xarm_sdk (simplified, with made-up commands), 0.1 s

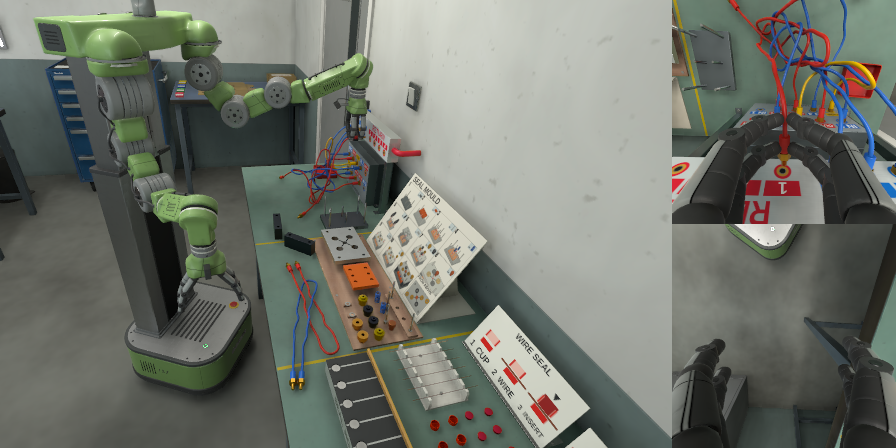R 406 -420 52, 0 0 -100, 82 57 0, 126, tips 18 -74 147, 18 74 147, -18 74 147, -18 -74 147. L 605 368 267, 1 1 -100, -50 87 0, 2, tips 19 10 148, 18 -8 148, -18 -10 146, -18 12 145. Base. Camera 859 -1076 756, -17 83 -52, 97 24 6
right.set_servo_cartesian([405.7, -419.8, 52.0, -179.9, 0.0, 124.8])
right.set_gripper_position(850)
right.move_thumb(18.4, -73.8, 146.7)
right.move_index(18.4, 73.7, 146.7)
right.move_middle(-18.4, 73.7, 146.7)
right.move_ring(-18.4, -73.6, 146.7)
left.set_servo_cartesian([604.8, 368.1, 266.5, 179.8, 0.7, -150.1])
left.set_gripper_position(11)
left.move_thumb(18.9, 9.8, 147.9)
left.move_index(18.4, -7.9, 147.5)
left.move_middle(-18.4, -9.8, 145.7)
left.move_ring(-18.4, 11.6, 145.2)
base.move(0.0, 0.0, 0.0)

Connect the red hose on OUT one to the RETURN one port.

right.set_servo_cartesian([405.8, -420.0, 51.8, -179.9, 0.0, 124.8])
left.set_servo_cartesian([611.4, 371.0, 264.8, 179.8, 0.7, -150.6])
left.set_gripper_position(0)
left.move_thumb(18.8, -21.6, 128.5)
left.move_index(18.4, 32.7, 118.0)
left.move_middle(-18.4, 25.8, 121.7)
left.move_ring(-18.4, -24.2, 122.9)
base.move(-0.1, 0.1, 0.0)
